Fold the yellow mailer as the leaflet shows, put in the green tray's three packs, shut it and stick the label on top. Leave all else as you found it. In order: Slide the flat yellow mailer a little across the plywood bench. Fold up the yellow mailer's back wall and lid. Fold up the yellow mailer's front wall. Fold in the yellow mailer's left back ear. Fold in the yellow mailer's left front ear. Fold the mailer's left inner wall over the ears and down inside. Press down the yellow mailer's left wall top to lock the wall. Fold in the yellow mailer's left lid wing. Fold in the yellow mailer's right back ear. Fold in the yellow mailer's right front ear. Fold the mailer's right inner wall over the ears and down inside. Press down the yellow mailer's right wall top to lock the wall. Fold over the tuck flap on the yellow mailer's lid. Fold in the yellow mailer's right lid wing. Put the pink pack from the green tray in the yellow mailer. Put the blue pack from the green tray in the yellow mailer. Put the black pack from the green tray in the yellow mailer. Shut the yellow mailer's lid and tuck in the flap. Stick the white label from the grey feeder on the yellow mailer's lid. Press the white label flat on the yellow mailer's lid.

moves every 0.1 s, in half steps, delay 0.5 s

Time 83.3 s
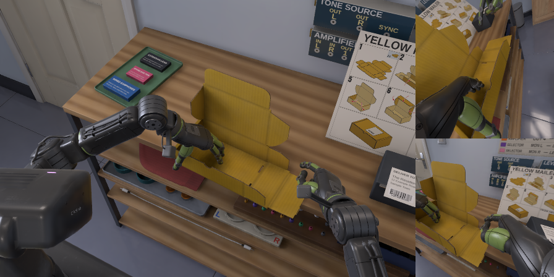C550 R546711384456584532538486591000t533581593i529611621m505540565r491536564l478537556e563689272 L486724417491600498403491477096t515512623i521394624m504393625r487393622l472397603e397703409

R455532551 L494520499500500502500
R441516516
R447500477499502496500
R451494457497502494500 L496516497497500508500m499499502
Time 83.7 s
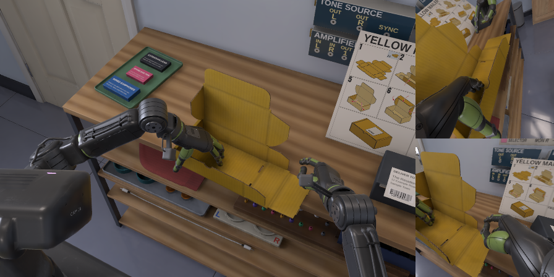C550 R549719396454584527539492592000t533578595i529610621m505541564r490537559l478537555e562698288 L486727417492600498403492477096t515512623i521394624m504394625r487393622l472397603e396705408

R445492460495502495500 Lm499498502
R436492479493502495500
R434492499491502493500i500498501
R437494522491502493500i500497501
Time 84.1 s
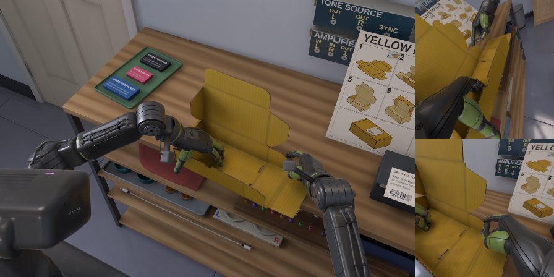C550 R541725404453584526539494592000t533578595i529610621m505541564r490537559l478537555e560702295 L486727418495600499403495478096t515512623i521394624m505394624r487393622l472397603e395706407

R444494541493500495500 Lm500497501
R462498556493500495500i501498500
R481500564495502495500e478496574
R495500554496502497500 L496518499
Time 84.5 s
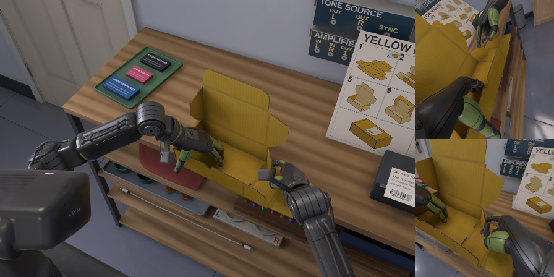C550 R529724397457587524541495591000t533578595i529612621m505541564r490537559l478537555e560701291 L486727417495600500403495478096t515512623i521394624m504395625r487393622l472397603e395706407

Ri501500500
R496498483i501502500 Lm499497501
R488494442
R495492429503490496500i500502499
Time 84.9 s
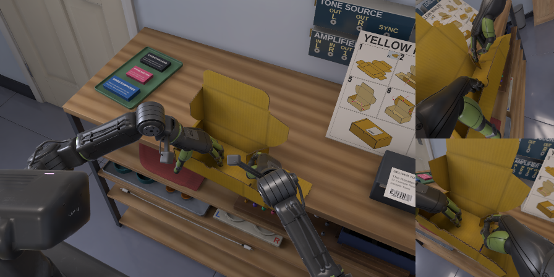C550 R517723406462591518542499591000t533578595i528608622m505541564r490537559l478537555e555703310 L486727417495600500403495478096t515512623i521394624m504394625r487393622l472397603e395706407

R516492444503476492500
R533490462503466490500
R540490469505464491500
R542490471505464491500
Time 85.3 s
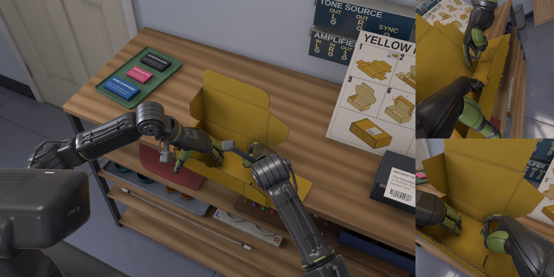C550 R516723408463591517543500590000t533578595i529608622m505541564r490537559l478537555e555703309 L486727418495600500403495478096t515512623i521394624m504393625r487393622l472397603e395706407

R540490473505464491500
R540488475505464491500
R540488475505464491500
R540496469507466491500
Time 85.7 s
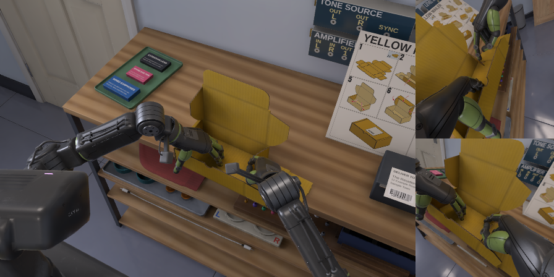C550 R519721397465593514528496596000t533578595i529609621m505541564r490537559l478537555e559700300 L486727417495600500403495478096t515512623i521394624m504393625r487393622l472397603e395706407

R540510459513468492500
R539520453517468492500
R539522453517466492500
R524522453517466494500 Lm500498500
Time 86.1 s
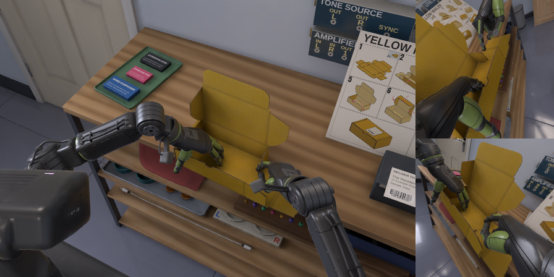C550 R528719390469595509501491600000t533578595i529609621m505541564r490537559l478537555e562696291 L486727417495600500403495478096t515512623i521394624m504393625r487393622l472397603e395706407

R496522453515466496500
R470518470511470495500
R449512501506480497500
R464508531502486498500
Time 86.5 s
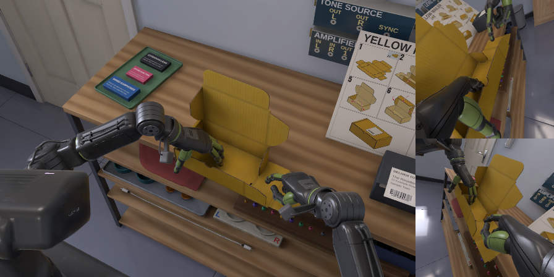C550 R538722380473596511472481594000t533578595i529610621m505541564r490537559l478537555e563693278 L486727417495600500403495478096t515512623i521394624m504393625r487393622l472397603e395706407

R503504555500488500500e497526568 Lm501499501
R525500568497486504500e496520588
R518498575496484503500
R498498574494482501500i499500500
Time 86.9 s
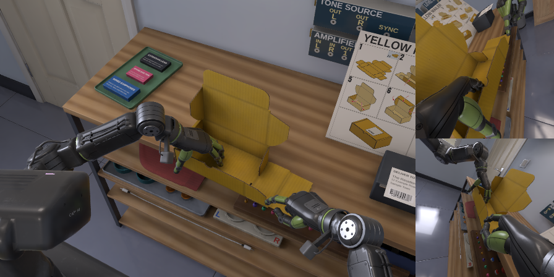C550 R536726372474595515450473583000t533578595i529610621m505541564r490537559l478537555e562695273 L486727417495600500403495477096t515512623i521394624m504393625r487393622l472397603e395706407

R479498570494480501500i498501500
R460498557494480503500i498502500
R446498541494480503500
R441498518496482501500 L496516497
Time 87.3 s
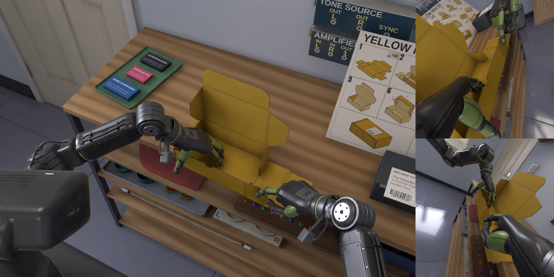C550 R536727382471595513443472578000t533578595i530609621m505541564r490537559l478537555e561699286 L486727418495600500403495477096t515512623i521394624m504393625r487393622l472397603e395706408

R440500494496484499500i500503499
R453500486496488499500i501502499 Lm499499502
R477498491
R512498502500500500500
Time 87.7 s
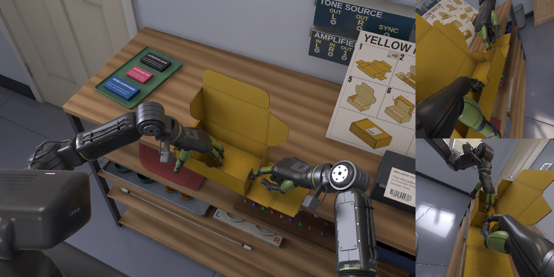C550 R532727397468595504433474569000t533578595i528608622m505541564r490537559l478537555e557701308 L486727418495600500403495477096t515512623i521394624m504394625r487393622l472397603e395706408

R547498514502506498500
R559492512503514496500i503501500 Lm499498501
R543488492505526491500i502500500
R529488476508534487500i500499500 Lm499498500
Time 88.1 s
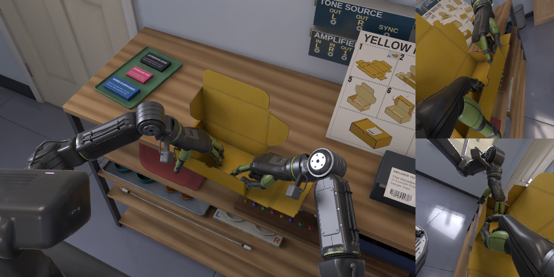C550 R520726397467594496425476561000t533578595i526610621m505541564r490537559l478537555e554702314 L486727418495600500403495478096t515512623i521394624m505394625r487393622l472397603e395706408

R522488469508534487500e528488423
R518486468505534491500e524482426
R511486465501536496500
R505484462498536502500
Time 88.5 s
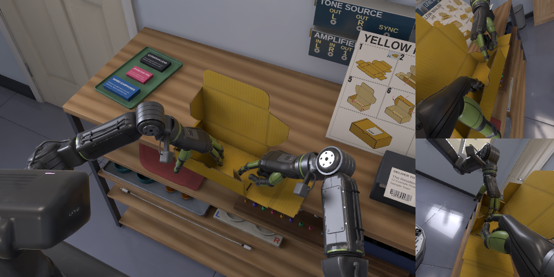C550 R527726399468595499428477565000t533578595i529611621m505541564r490537559l478537555e555700314 L486727418495600500403495478096t515512623i521394624m504394626r487393622l472397603e395706408

R499480462497536504500
R497478461497538506500
R497478461495538505500
R495480463495536505500
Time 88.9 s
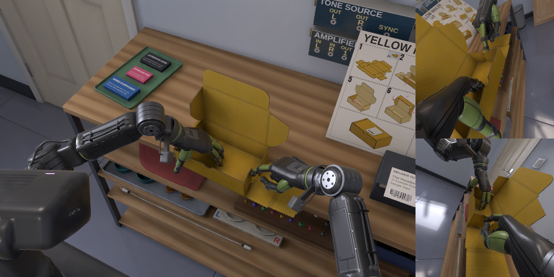C550 R533723394478597510445479581000t533578595i529610621m505541564r490537559l478537555e561698298 L486727417495600500403495478096t515512623i521394624m504394625r487393622l472396603e395706407

R495480465495536507500 Lm500498501
R498482469497536508500
R503486476501536506500
R508492483509534507500
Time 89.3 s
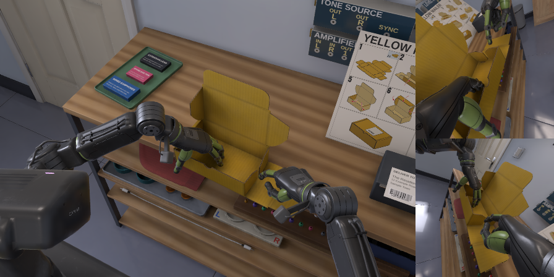C550 R534719385480597515471479593000t533578595i529610621m505541564r490537559l478537555e563693284 L486727417495600500403495478096t515512623i521394624m504394625r487393622l472396603e395706407

R515498492515532508500
R521502497517532508500
R522502501517532508500
R522502503517532508500
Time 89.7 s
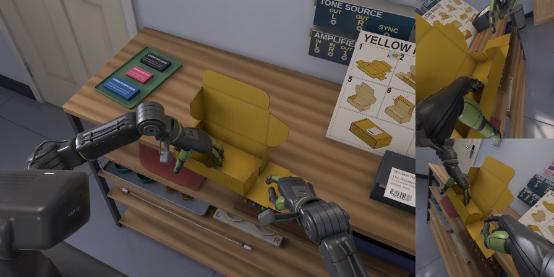C550 R533715377480596518499481598000t533578595i529610621m505541564r490537559l478537555e564687273 L486727417495600500403495478096t515512623i521394624m504393625r487393622l472396603e395706407

R520502503519532509500
R522502505519532509500
R521500507517532508500
R517500506513524506500
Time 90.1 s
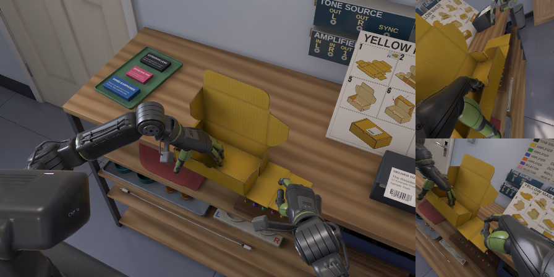C550 R537714375481592535528471592000t533578595i529610621m505541564r490537559l478537555e562683263 L486727417495600500403495478096t515512623i521394624m504393625r487393622l472396603e395706407

R507500505508512503500
R502500502
hold
hold
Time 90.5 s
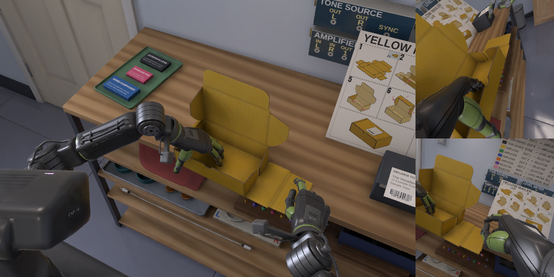C550 R542714376486585551551462577000t533578595i529610621m505541564r490537559l478537555e561685260 L486727417495600500403495478096t515512623i521394624m504393625r487393622l472396603e395706407

hold
hold
R501502504
hold
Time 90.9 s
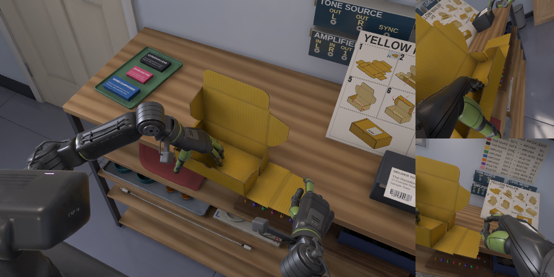C550 R544714377489582556558459571000t533578595i529610621m505541564r490537559l478537555e561686260 L486727417495600500403495478096t515512623i521394624m504393625r487393622l472396603e395706407

hold
R500500502 Lm500499500
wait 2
Rt500495506i499499501m500499503
Rt497476522i497498502m500499520r500496508l500500502
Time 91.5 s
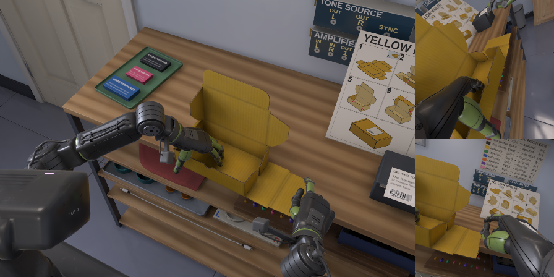C550 R544715377489582556558459571000t533578595i529610621m505541564r490537559l478537555e561686260 L486727417495600500403495478096t515512623i521394624m504393625r487393622l472396603e395706407

Rt491439532i494497503m499522551r499504539l502496522 Lm500499501
Rt487426523i494496502m499554556r497537561l498516548 Lm500499502
Rt486438508m499564538r497565551l493554548
Rt489462496m499546511r498560524l491564527
Rt494482496m500521500l496550500
Rr500515498l501519495
Rr500509499l501509495
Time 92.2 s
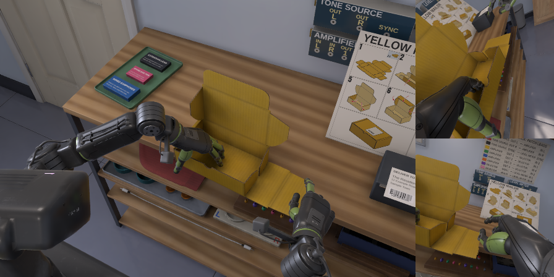C550 R544715377489582556558459571022t528540624i524609623m505546602r491534584l480533568e561686260 L486727417495600500403495478096t515512623i521394624m504393624r487393622l472396603e395706407

Rr500506499
R516506514502502498500 Lm501499501
R538514533509504495500
R551520543513506494500e497536522
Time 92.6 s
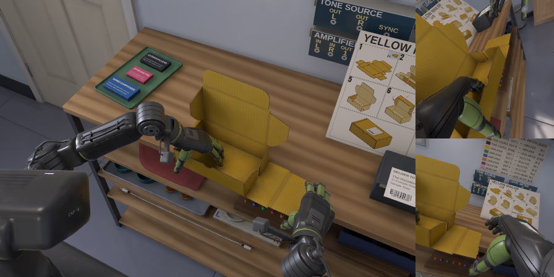C550 R544715377489582556558459571096t516491624i522605624m504603626r488598623l471595607e561686260 L486727417495600500403495478096t515512623i521394624m504394625r487393622l472396603e395706407

R555522544513508494500
R536540533513508494500
R510566517511508493500
R492558513507506493500 Lm500499500
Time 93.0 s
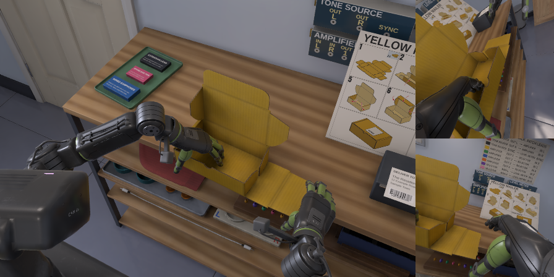C550 R547715379490581558558457569096t515488623i522605624m504606626r487606622l472604602e561690262 L486727417495600500403495477096t515512623i521394624m504393626r487393622l472396603e395706407

R483528520
R485500524497500508500
R487480522489494519500 Lm500499501
R491468521487490524500
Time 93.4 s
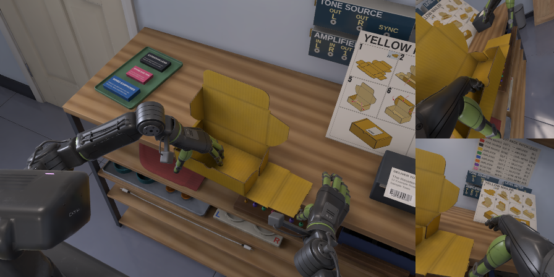C550 R556721387496576565559449563096t515488623i522606624m504606626r487607622l472604602e559697265 L486727418495600500403495477096t515512623i521394624m504394626r487393622l472396603e395706408

R491464523486486526500t505501501
R492462527488486529500
R496458532492486533500t505502501
R498456548493486535500t504503501
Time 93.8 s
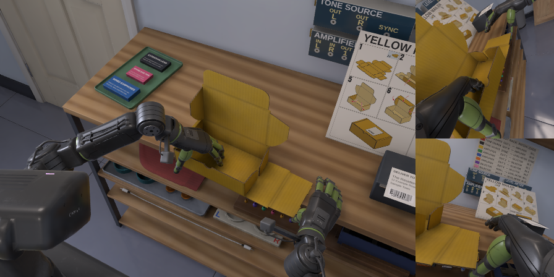C550 R554728391496575566561449561096t512487622i522605624m504606626r487607622l472604602e557704270 L486727418495600500403495477096t515512623i521394624m504394625r487393622l472396603e395706408

R497452566494486533500t503503501
R491456571492488533500
R485464569490488533500 Lm501501501
R475476555488490533500 Lm501501502
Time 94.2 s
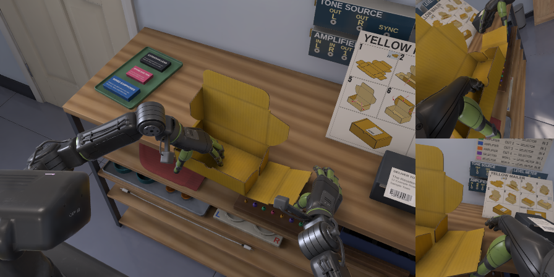C550 R552722395477578558562466571096t514486622i522605624m504606626r487607622l472604602e561697275 L486727418495600500403495477096t515512623i521394624m504393625r487393622l472396603e395706408

R466486540486494532500
R462494529488496533500t501501501 Lm501501502
R460500525490496533500 Lm501501501
R473500519493498523500 Lm501502501
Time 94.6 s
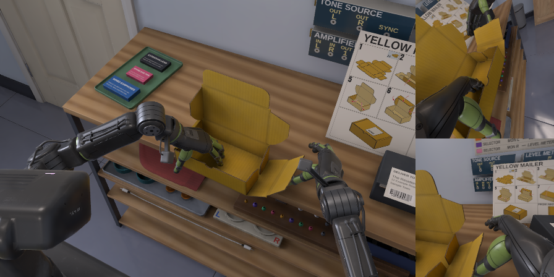C550 R550712408451572550560486579096t516488623i522605624m504606626r487607622l472604602e563694289 L486727418495600500403495477096t515512623i521394624m504392625r487393622l472396603e395706408

R489500509t501500500
hold
hold
hold
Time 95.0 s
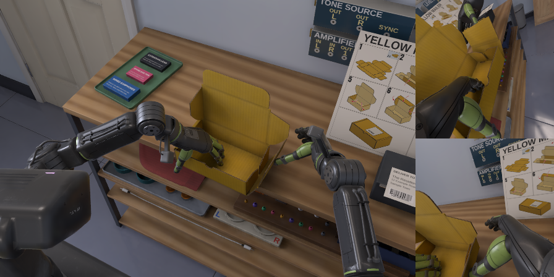C550 R542709418429559539555512583096t516488623i522605624m504606626r487607622l472604602e560695305 L486727418495600500403495477096t515512623i521394624m504393625r487393622l472396603e395706408

R498498500
hold
R498498498t500500499 Lm501502501
hold
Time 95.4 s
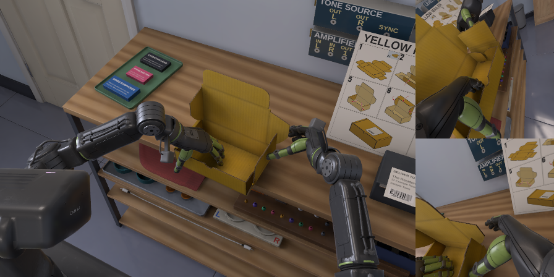C550 R539709419425555537554517583096t516488623i522605624m504606626r487607622l472604602e559696306 L486727418495600500403495477096t515512623i521394624m504393625r487393622l472396603e395706408

Rt500499499
R498498500 Lm501503502
Rt501501500
Rt502502501
Rt502503501
Rt502505502
